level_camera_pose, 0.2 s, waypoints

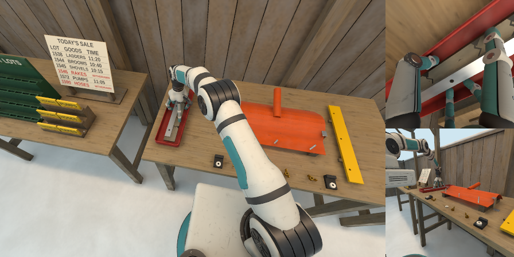R -85 809 661, -7 100 1, -98 -7 19, 67, tips 0 -48 147, 98 -32 141, 23 31 146, -23 31 146, -102 -34 138. Base. Camera 832, 0 85 53, 100 0 0
R479702415493600501402493519067t500500500i500500500m500500500r500500500l500500500 B500500500

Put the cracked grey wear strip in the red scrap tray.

R479697415493600501402493519069t500498500i497500502l499500499
